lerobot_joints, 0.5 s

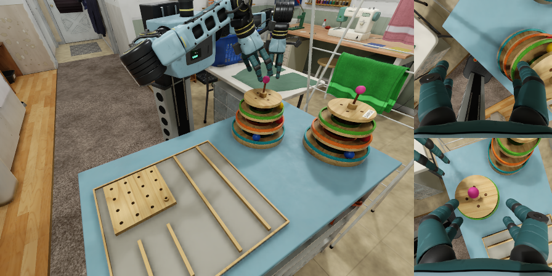R joints 95 48 -69 116 95 -86 110, 456 -92 300, 29 33 -90, 76 -65 0, 79, tips 19 -48 131, 19 47 131, -19 46 131, -19 -47 131. L joints 95 43 -79 111 -82 102 3, 425 137 223, 0 0 -100, 41 -91 0, 112, tips 19 66 131, 19 -66 131, -19 -66 131, -19 66 131. Torso joints 668. Base. Camera 728 -740 555, -48 61 -63, 80 60 -3
{"right_j1.pos": 95.5, "right_j2.pos": 48.4, "right_j3.pos": -69.2, "right_j4.pos": 115.7, "right_j5.pos": 95.4, "right_j6.pos": -85.9, "right_j7.pos": 109.6, "right_grip.pos": 70, "right_thumb_x.pos": 18.8, "right_thumb_y.pos": -48.2, "right_thumb_z.pos": 131.0, "right_index_x.pos": 18.6, "right_index_y.pos": 46.6, "right_index_z.pos": 131.0, "right_middle_x.pos": -18.6, "right_middle_y.pos": 46.4, "right_middle_z.pos": 131.4, "right_ring_x.pos": -18.6, "right_ring_y.pos": -46.7, "right_ring_z.pos": 131.1, "left_j1.pos": 94.6, "left_j2.pos": 43.1, "left_j3.pos": -79.2, "left_j4.pos": 110.6, "left_j5.pos": -82.0, "left_j6.pos": 101.8, "left_j7.pos": 2.7, "left_grip.pos": 100, "left_thumb_x.pos": 18.6, "left_thumb_y.pos": 66.1, "left_thumb_z.pos": 131.0, "left_index_x.pos": 18.6, "left_index_y.pos": -66.1, "left_index_z.pos": 131.0, "left_middle_x.pos": -18.6, "left_middle_y.pos": -66.1, "left_middle_z.pos": 131.0, "left_ring_x.pos": -18.6, "left_ring_y.pos": 66.1, "left_ring_z.pos": 131.0, "t1.pos": 668.1, "forward.pos": 0.0, "left.pos": 0.0, "turn_left.pos": 0.0}

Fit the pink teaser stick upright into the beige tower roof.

{"right_j1.pos": 94.6, "right_j2.pos": 63.3, "right_j3.pos": -67.9, "right_j4.pos": 115.6, "right_j5.pos": 101.2, "right_j6.pos": -86.6, "right_j7.pos": 95.4, "right_grip.pos": 72, "right_thumb_x.pos": 18.7, "right_thumb_y.pos": -49.0, "right_thumb_z.pos": 130.9, "right_index_x.pos": 18.6, "right_index_y.pos": 47.8, "right_index_z.pos": 130.8, "right_middle_x.pos": -18.6, "right_middle_y.pos": 47.6, "right_middle_z.pos": 131.3, "right_ring_x.pos": -18.6, "right_ring_y.pos": -47.8, "right_ring_z.pos": 131.2, "left_j1.pos": 94.7, "left_j2.pos": 43.0, "left_j3.pos": -79.1, "left_j4.pos": 110.4, "left_j5.pos": -81.9, "left_j6.pos": 101.9, "left_j7.pos": 2.7, "left_grip.pos": 100, "left_thumb_x.pos": 18.6, "left_thumb_y.pos": 66.1, "left_thumb_z.pos": 131.0, "left_index_x.pos": 18.6, "left_index_y.pos": -66.1, "left_index_z.pos": 131.0, "left_middle_x.pos": -18.6, "left_middle_y.pos": -66.1, "left_middle_z.pos": 131.0, "left_ring_x.pos": -18.6, "left_ring_y.pos": 66.1, "left_ring_z.pos": 131.0, "t1.pos": 666.4, "forward.pos": 0.0, "left.pos": 0.0, "turn_left.pos": 0.0}
